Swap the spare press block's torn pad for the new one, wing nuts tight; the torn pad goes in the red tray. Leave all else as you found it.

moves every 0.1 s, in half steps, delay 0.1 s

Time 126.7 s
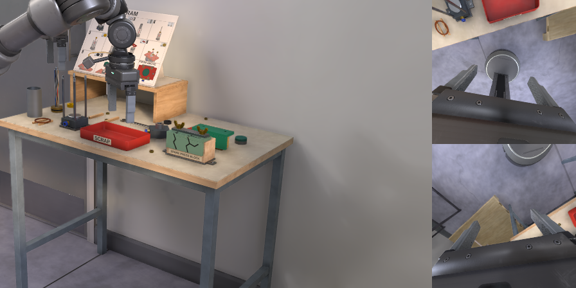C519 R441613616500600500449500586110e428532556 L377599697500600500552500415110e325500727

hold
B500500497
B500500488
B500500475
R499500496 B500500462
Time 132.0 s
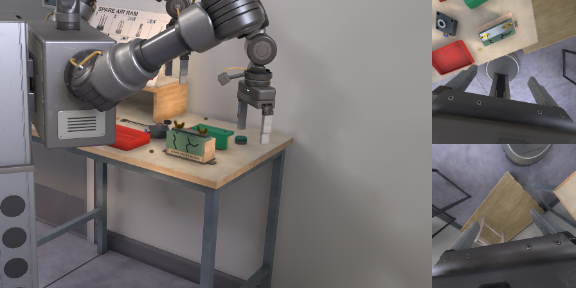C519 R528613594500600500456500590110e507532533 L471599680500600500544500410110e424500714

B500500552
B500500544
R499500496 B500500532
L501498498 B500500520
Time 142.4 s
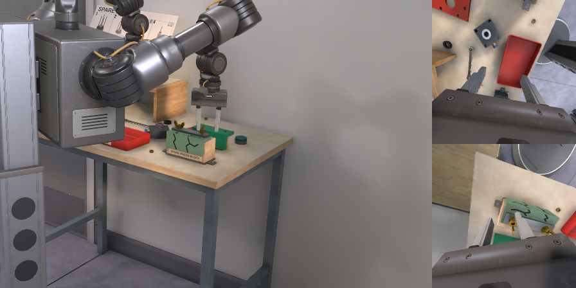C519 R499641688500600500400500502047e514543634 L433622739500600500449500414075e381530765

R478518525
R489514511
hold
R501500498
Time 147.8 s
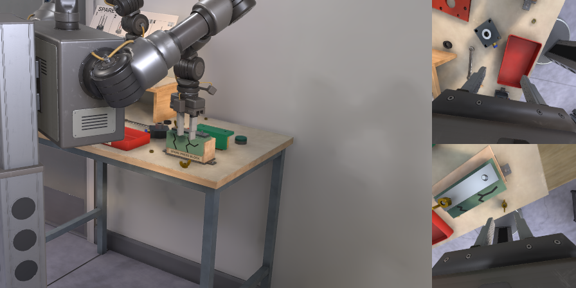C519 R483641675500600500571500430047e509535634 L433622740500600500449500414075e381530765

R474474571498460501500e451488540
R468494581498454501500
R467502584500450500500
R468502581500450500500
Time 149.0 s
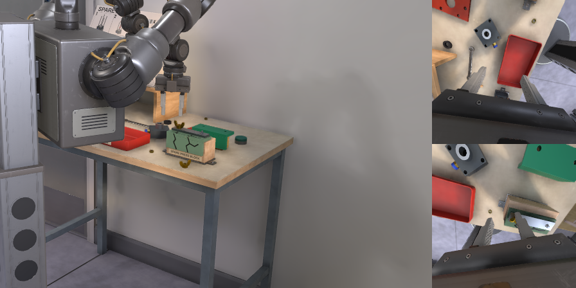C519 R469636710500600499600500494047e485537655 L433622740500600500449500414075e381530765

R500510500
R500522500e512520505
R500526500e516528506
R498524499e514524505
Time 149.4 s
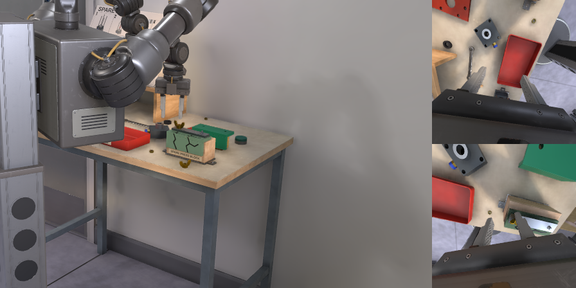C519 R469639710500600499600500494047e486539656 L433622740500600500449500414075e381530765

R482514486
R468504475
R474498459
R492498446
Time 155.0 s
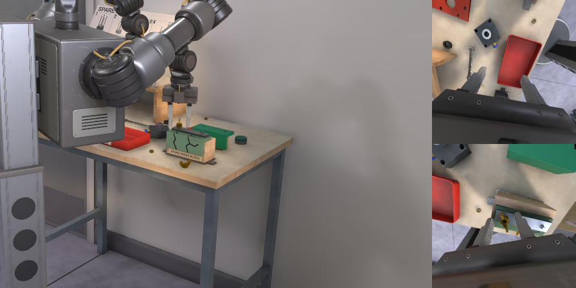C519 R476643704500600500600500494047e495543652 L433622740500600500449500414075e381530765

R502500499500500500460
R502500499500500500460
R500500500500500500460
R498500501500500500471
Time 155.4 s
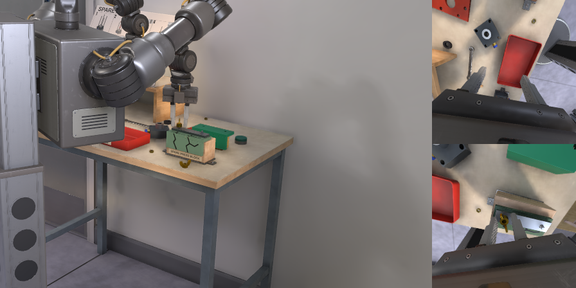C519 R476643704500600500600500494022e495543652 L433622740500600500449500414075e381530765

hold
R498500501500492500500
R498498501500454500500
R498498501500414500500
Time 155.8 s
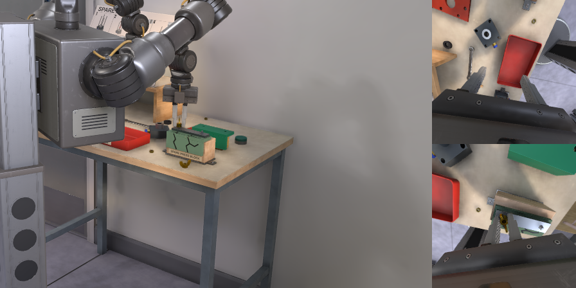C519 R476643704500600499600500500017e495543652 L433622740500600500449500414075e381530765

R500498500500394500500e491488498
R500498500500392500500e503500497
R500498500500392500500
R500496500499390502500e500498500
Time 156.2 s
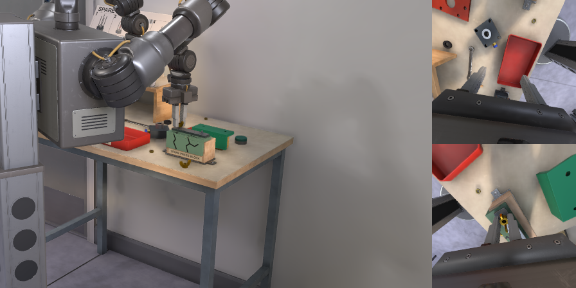C519 R476643704500600500572500570017e494541652 L433622740500600500449500414075e381530765

R500496500498390501500e500498500
R500498500500398500500e502500499
R500500500500438500500
R501500502500478500500
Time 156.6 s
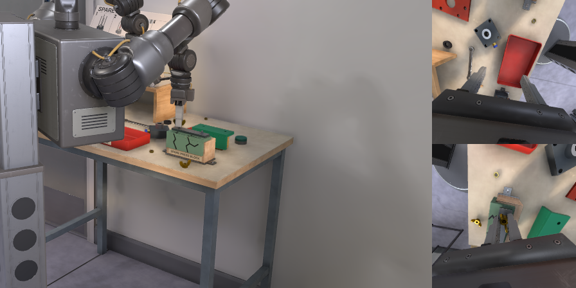C519 R476643704500600499504501600017e493540652 L433622740500600500449500414075e381530765

hold
hold
R500482500502504499500
R499468498502510499500
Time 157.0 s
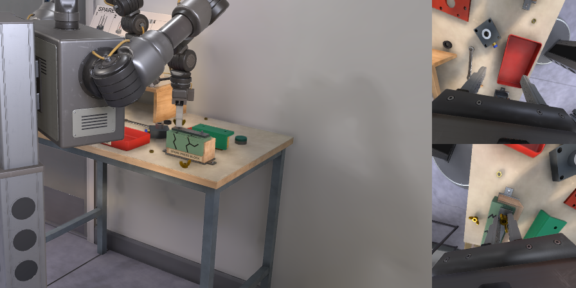C519 R476643703500600499500501600017e493540652 L433622740500600500449500414075e381530765

R495472489500534500500
R489486482500560500500
R488494478500578500500
R489498476500584500500
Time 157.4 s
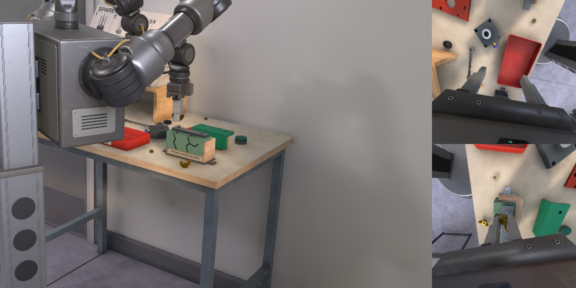C519 R474638701501600500532500595017e495538650 L433622740500600500449500414075e381530765

R489500476500586500500
R487500475500586500500
R487500475500588500500
R487500476500586500500
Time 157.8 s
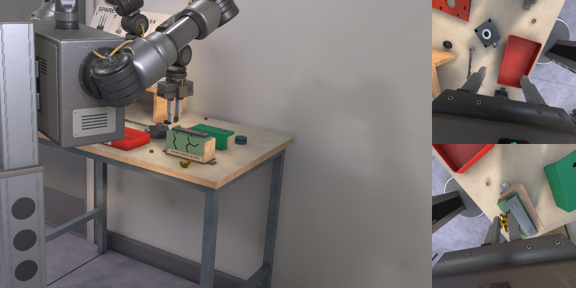C519 R472637696500600500583500556017e500541648 L433622740500600500449500414075e381530765

R487500476500588500500
R487500476500588500500
R487500475500586500500e512508492
R487500475500588500500
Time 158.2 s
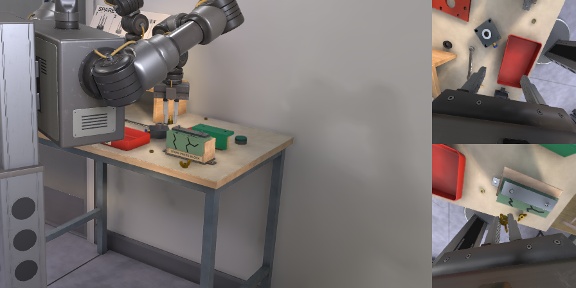C519 R469638691500600500600500494017e504545646 L433622740500600500449500414075e381530765

R487502476500586500500
R488512478500582500500
R491546482500562500500
R495582489500538500500
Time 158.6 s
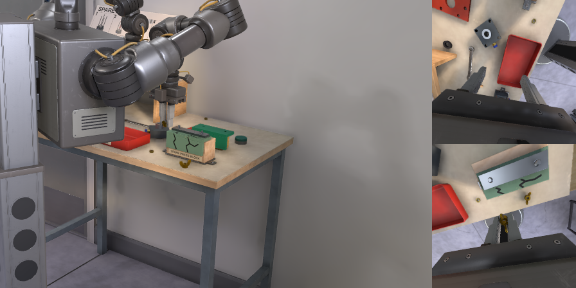C519 R466640686500600500578500437017e507548645 L433622740500600500449500414075e381530765

R496598495500518500500
R499598498
R500580500e496554518
R500558500
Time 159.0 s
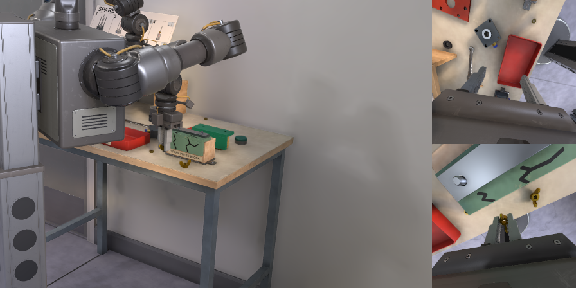C519 R466660685500600499570500428017e508563650 L433622740500600500449500414075e381530765

R499536498
R499522498500502500521
R500510500
R500504500500500500500
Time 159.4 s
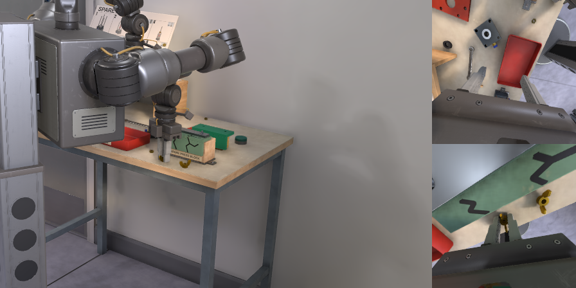C519 R466668685500600500569500428024e508570651 L433622740500600500449500414075e381530765

hold
hold
hold
R502480499
R502458499
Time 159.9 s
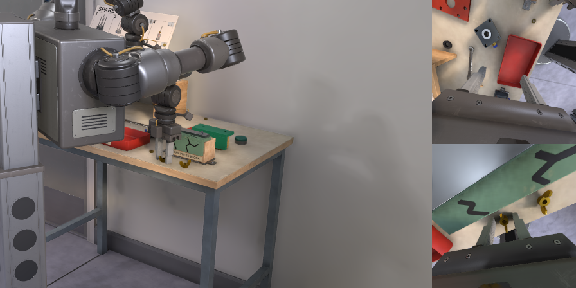C519 R466668685500600500569500428038e508570651 L433622740500600500449500414075e381530765

R500430500
R498410501
R502398501500504500500
R507400504500514500508
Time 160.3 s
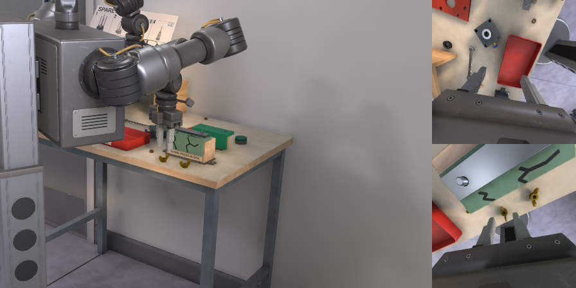C519 R466654685500600500569500428038e508560649 L433622740500600500449500414075e381530765

R520430513500538500500e488434480
R533468522500564500500e491458488
R541490528500576500500e502492493
R543500530500580500500e510514497
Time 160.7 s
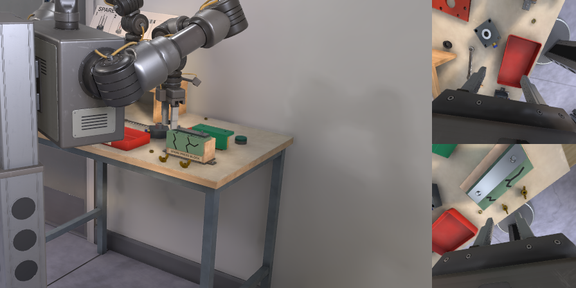C519 R470639687501600500547500412046e507547644 L433622740500600500449500414075e381530765

R543504528500582500500e504510501
R542504526500580500500e498498501
R538502525500574500500e499500502
R534502524500568500500
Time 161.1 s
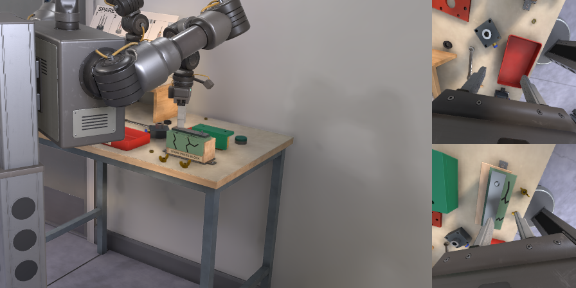C519 R480639694500600500488500401046e508548644 L433622740500600500449500414075e381530765

R528502519500552500500
R520502511502534499500
R508500506501518498500
hold
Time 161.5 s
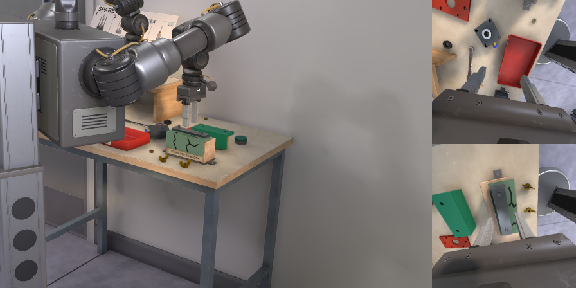C519 R486640698500600500451500413046e509550644 L433622740500600500449500414075e381530765

hold
hold
R502500499
hold
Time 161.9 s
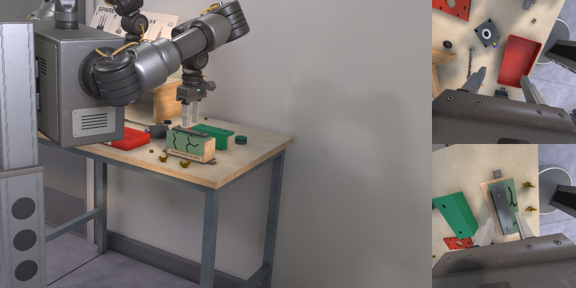C519 R485640698501600500448500414046e508550645 L433622740500600500449500414075e381530765

hold
hold
R499514498
R499528498
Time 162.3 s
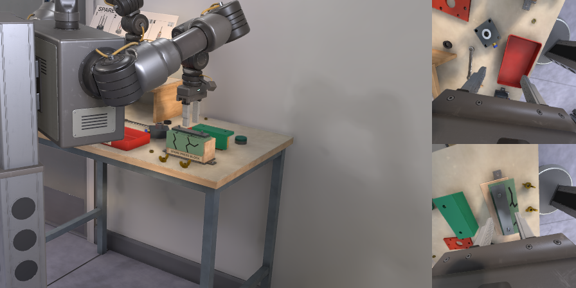C519 R486640698501600500448500414046e508550645 L433622740500600500449500414075e381530765

R502532499
R502528499
R500518500
hold
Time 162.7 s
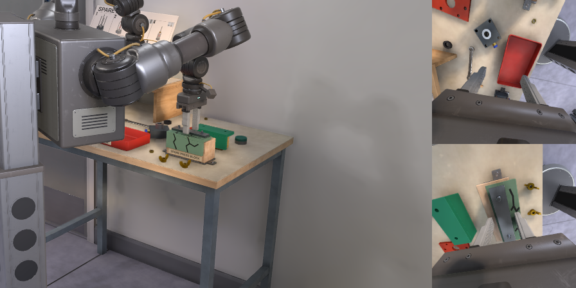C519 R486646698500600500448500414046e509555646 L433622740500600500449500414075e381530765

hold
R499498498500500500460
R501500498500500500460
R502500499500500500460
R500500500500500500464
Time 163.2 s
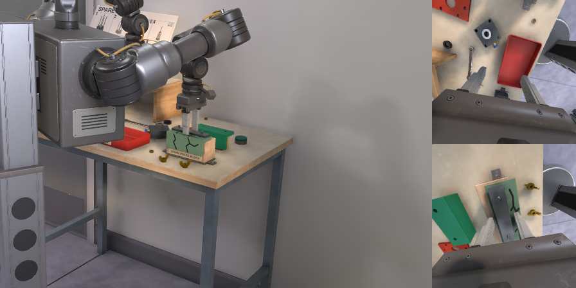C519 R486647698501600500449500414036e509555646 L433622740500600500449500414075e381530765

hold
hold
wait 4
R500484500 L511502489
R500468500 L527506476
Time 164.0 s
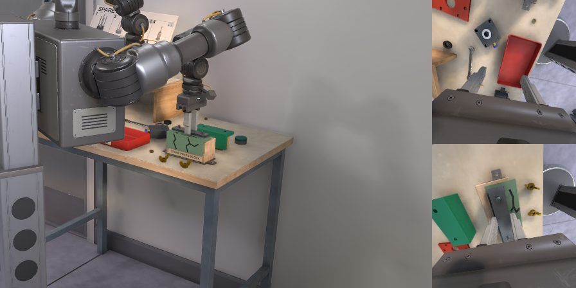C519 R486647698500600500449500414028e509555646 L433622740500600500449500414075e381530765

R505454496 L547510460
R514450492 L562514448e583494471
R546464473 L572516439e593494462
R578486452 L575516434e596500457
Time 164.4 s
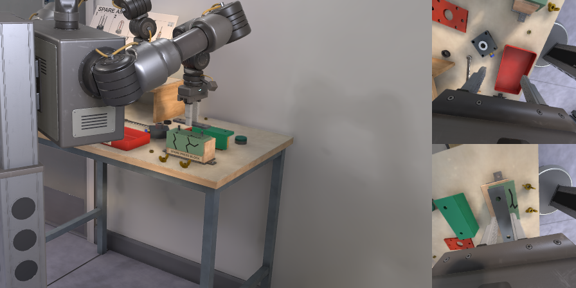C519 R487638697501600500448500414028e510550643 L442624732500600500449500414075e394529762

R594496441 L579518433e594506456
R598498440 L580518430e594512449
R594498443e540492433 L577518433e587514447
R583496448e531494440 L573518434e580516445
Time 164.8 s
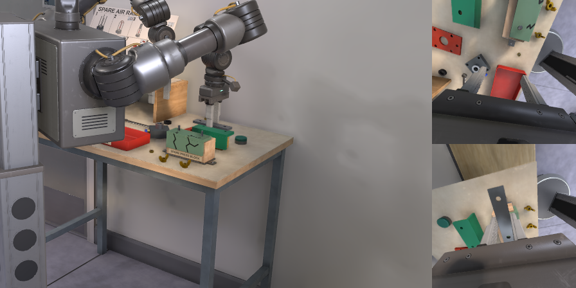C519 R506636686500600500449500414028e520548629 L460628718499600500449500414075e415530751

R564496460e523496454 L575518434e577518440
R541498474 L576518436e572520439
R520498488 L569522442e565524443
L559526451e555526450
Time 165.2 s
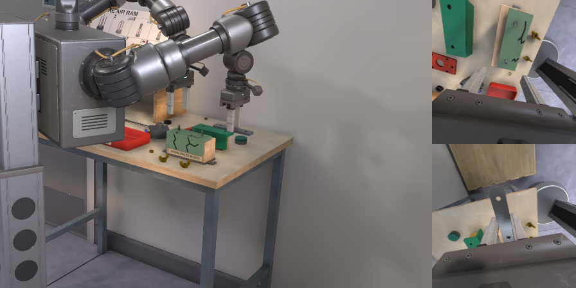C519 R520636677500600500449500414028e525547619 L476632703499600500449500414075e432534738

L535530470
L513528488
L501518498
hold
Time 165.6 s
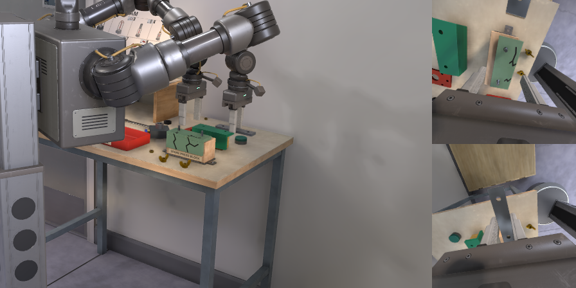C519 R521636677501600500449500414028e525547619 L485638696499600500449500414075e441540731

hold
hold
hold
R500498500 L500512500
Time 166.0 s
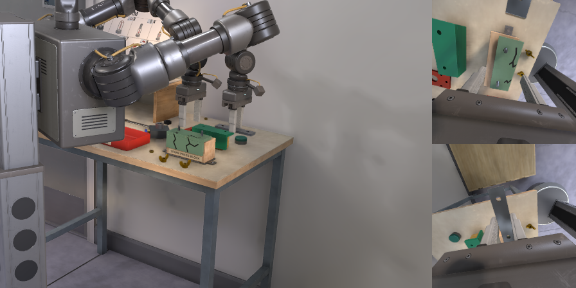C519 R521636677501600500449500414028e525547619 L485639696500600500449500414075e442540731

L499526498
L499534498
L500534500
L500532500
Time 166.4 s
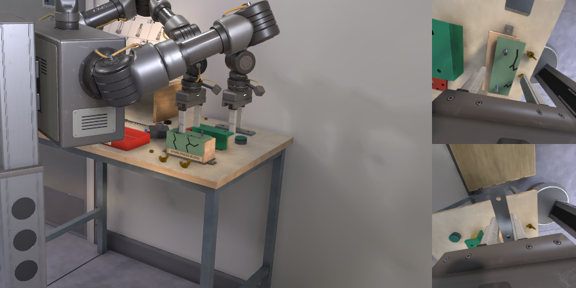C519 R521636677501600500449500414028e525547619 L485645696500600500449500414075e443543731

L499524498
L499514498
hold
hold
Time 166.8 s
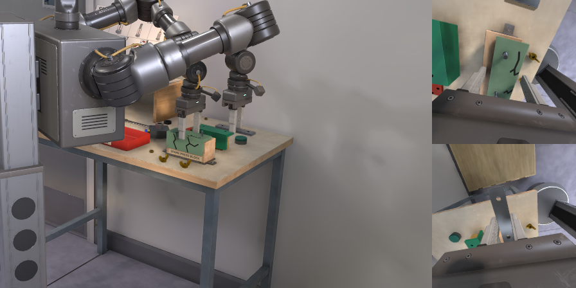C519 R521636677501600500449500414028e525547619 L485649696500600500449500414075e445548731

L500498500500500500460
L498498501500500500460
L498498501500500500460
L500500500500500500460
L500500500500500500460
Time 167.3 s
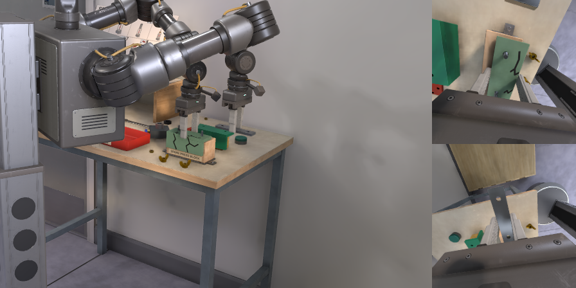C519 R521636677501600500449500414028e525547619 L485649696500600500449500414055e445548732

L500500500500500500490
L500500500500500500490
L500500500500500500490
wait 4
L500484500
L500466500e489472497
L500454500e484460494
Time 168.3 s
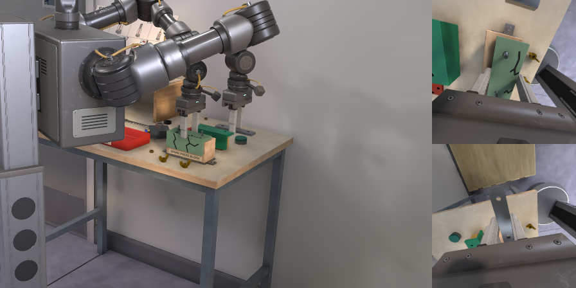C519 R521636677500600500449500414028e525547619 L485648696500600500449500414055e445547731

L498444501e482458495
L496424501
L487412506498500501500
L454432523491500505500
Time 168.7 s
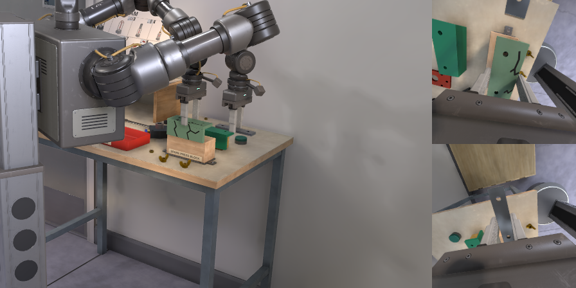C519 R521636677500600500449500414028e525547619 L485636696500600500449500414055e440538731

L420468541486500510500
L401496554482500511500e421500590
L392514561480500512500e416514594
L392520559479500514500e413524590
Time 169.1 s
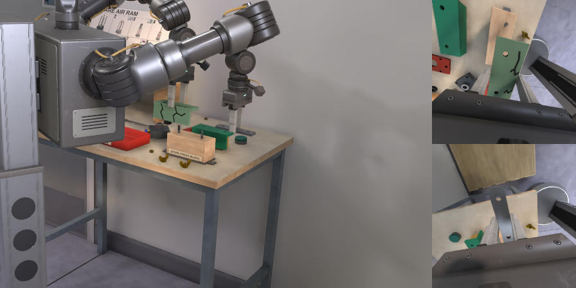C519 R521636677500600500449500414028e525547619 L470627704495599491449490415055e426533744

L391520555479502514500e409530583
L391520555481502514500e404532574
L393520556481500514500e403530564
L391518557480500512500
